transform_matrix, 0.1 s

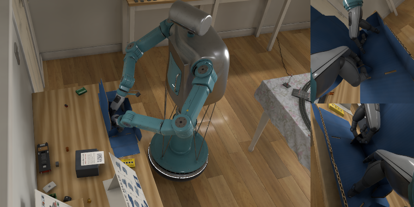R 494 62 13, 3 0 -100, 81 58 2, 70, tips 15 -13 123, 15 102 125, 6 43 74. L 521 185 34, 12 -1 -99, -38 92 -5, 0, tips 19 -37 105, 19 -52 107, 6 -45 63. Base. Camera 744 1349 1453, -25 -66 -71, -96 29 7
right matrix: -0.580 0.814 0.027 0.494 0.815 0.580 -0.004 0.062 -0.019 0.020 -1.000 0.013; gripper: 0.070; thumb: 0.015 -0.013 0.123; index: 0.015 0.102 0.125; middle: 0.006 0.043 0.074
left matrix: -0.917 -0.378 0.124 0.521 -0.382 0.924 -0.007 0.185 -0.112 -0.054 -0.992 0.034; gripper: 0.000; thumb: 0.019 -0.037 0.105; index: 0.019 -0.052 0.107; middle: 0.006 -0.045 0.063
base: 0.000 0.000 0.000

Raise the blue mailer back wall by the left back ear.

right matrix: -0.573 0.819 0.032 0.493 0.819 0.573 -0.002 0.060 -0.020 0.025 -0.999 -0.005; gripper: 0.056; thumb: 0.021 0.011 0.128; index: 0.016 0.090 0.127; middle: 0.006 0.043 0.075
left matrix: -0.920 -0.376 0.109 0.519 -0.379 0.926 -0.001 0.188 -0.101 -0.042 -0.994 0.016; gripper: 0.001; thumb: 0.020 -0.052 0.097; index: 0.022 -0.038 0.098
